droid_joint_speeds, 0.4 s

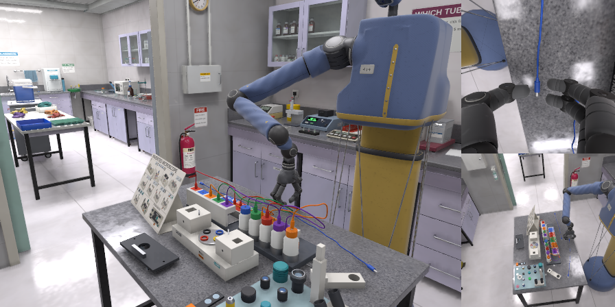R joints 48 53 -87 122 -74 -37 170, 450 -261 45, 0 0 -100, 95 -31 0, 27, tips 0 -26 158, 15 24 160, -15 25 160. Torso joints 919. Base. Camera 1669 498 690, -71 -65 -27, -68 74 -1

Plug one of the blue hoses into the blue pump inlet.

[-0.01, -0.01, 0.00, -0.02, 0.02, -0.01, -0.04, 0.83, 0.000, 0.005, 0.000, 0.000, -0.003, 0.000, 0.000, 0.000, 0.000, 0.000, 0.000, 0.000, 0.000]
